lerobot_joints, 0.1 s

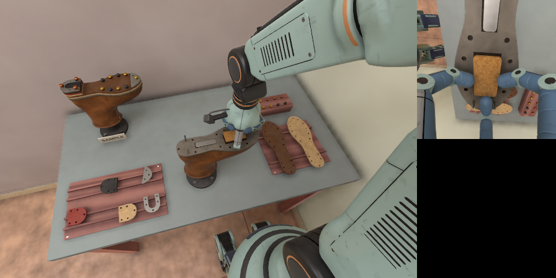R joints -7 0 130 -3 43 36, 318 31 239, -1 -2 -100, 89 -45 0, 34, tips 0 -27 133, 21 12 133, -21 11 132. Torso joints 270. Base. Head -14 60. Camera 38 194 747, 49 -12 -86, -24 -97 0
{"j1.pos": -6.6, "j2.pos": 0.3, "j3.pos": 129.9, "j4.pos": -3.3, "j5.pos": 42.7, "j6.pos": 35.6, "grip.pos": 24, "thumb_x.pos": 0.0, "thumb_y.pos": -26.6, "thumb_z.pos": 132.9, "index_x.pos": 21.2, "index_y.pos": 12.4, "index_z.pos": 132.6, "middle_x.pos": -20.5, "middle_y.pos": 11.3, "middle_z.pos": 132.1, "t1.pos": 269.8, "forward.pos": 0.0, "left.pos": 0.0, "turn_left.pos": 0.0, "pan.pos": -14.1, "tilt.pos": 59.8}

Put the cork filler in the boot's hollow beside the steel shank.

{"j1.pos": -7.6, "j2.pos": 1.2, "j3.pos": 129.2, "j4.pos": -5.6, "j5.pos": 43.8, "j6.pos": 38.6, "grip.pos": 13, "thumb_x.pos": 0.0, "thumb_y.pos": -21.7, "thumb_z.pos": 130.8, "index_x.pos": 17.0, "index_y.pos": 7.0, "index_z.pos": 129.8, "middle_x.pos": -19.4, "middle_y.pos": 10.4, "middle_z.pos": 131.6, "t1.pos": 269.8, "forward.pos": -0.2, "left.pos": 0.1, "turn_left.pos": 0.0, "pan.pos": -14.1, "tilt.pos": 59.8}
